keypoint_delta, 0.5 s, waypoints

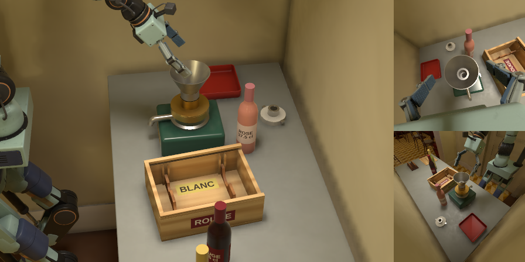R -26 1075 1473, 60 79 8, 14 0 -99, 138. Base. Camera 1373, 0 67 74, 100 -1 0

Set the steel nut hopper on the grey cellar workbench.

R509528500501498500501498500
